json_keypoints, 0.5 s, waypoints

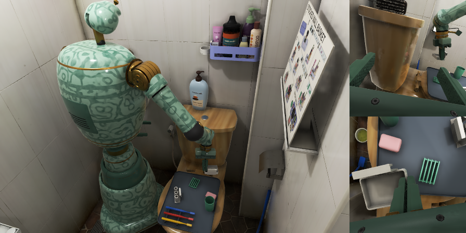R 230 -430 135, -32 -13 -94, -55 83 7, 2. L 262 5 236, 46 -89 0, -89 -46 -1, 106. Base. Camera -608 -885 1228, 64 49 -60, 56 -83 -7
{"right": {"points": [268.7, -415.1, 248.0, 236.3, -439.2, 134.5, 224.3, -421.0, 136.1]}, "left": {"points": [207.3, 111.9, 236.1, 206.0, -23.6, 235.6, 318.1, 33.9, 237.3]}, "base": [0.0, 0.0, 0.000]}

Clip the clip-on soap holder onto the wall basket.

{"right": {"points": [306.6, -424.3, 383.1, 275.2, -445.7, 268.8, 257.0, -439.5, 274.4]}, "left": {"points": [207.4, 111.8, 236.1, 206.2, -23.7, 235.5, 318.2, 33.9, 237.2]}}
